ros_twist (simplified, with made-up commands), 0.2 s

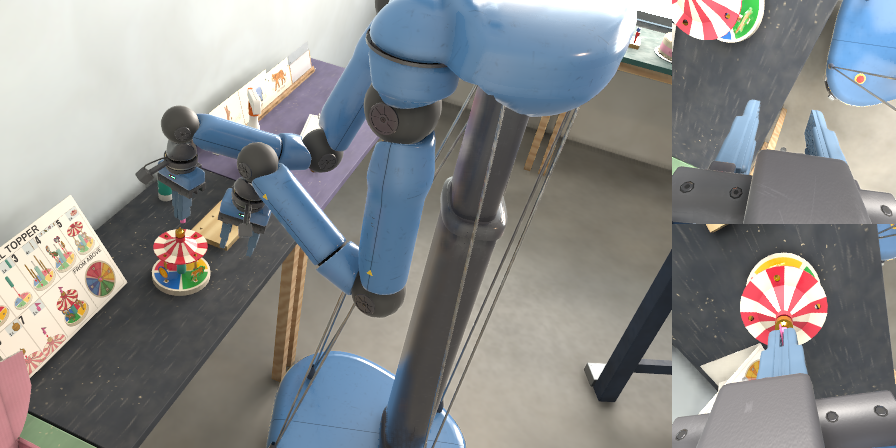R 488 -48 190, 0 0 -100, -85 52 0, 2. L 342 64 220, 15 -9 -98, -99 6 -16, 46. Base. Camera 162 1113 1141, -1 -78 -62, -99 -8 12

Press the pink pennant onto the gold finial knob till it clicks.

right_twist: {linear: {x: 0.005, y: 0.006, z: -0.003}, angular: {x: 0.00, y: 0.00, z: 0.00}}
right_gripper: {position: 0.000}
left_twist: {linear: {x: 0.000, y: 0.000, z: 0.000}, angular: {x: 0.00, y: 0.00, z: 0.00}}
left_gripper: {position: 0.046}
cmd_vel: {linear: {x: 0.000, y: 0.000}, angular: {z: 0.00}}
